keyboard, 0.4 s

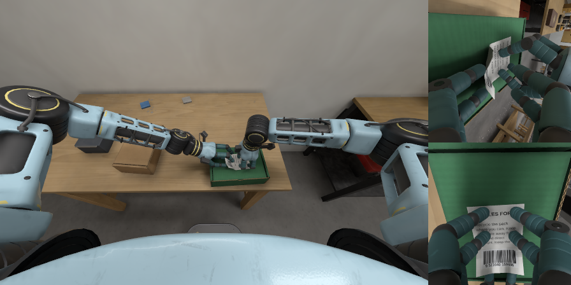R 128 553 278, 0 100 4, 6 4 -100, 25, tips 19 -20 131, 19 21 131, -19 20 130, -19 -21 131. L 53 525 272, 82 58 1, 58 -82 3, 33, tips 18 24 131, 19 -25 131, -19 -24 131, -19 24 131. Base. Head 0 56. Camera 1495, 0 83 56, 100 0 0

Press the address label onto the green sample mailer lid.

R> x11 thumb 0 1 0 index 0 -2 0 middle 0 -2 0 ring 0 2 0 L> a11 f3 w3 j2 x1
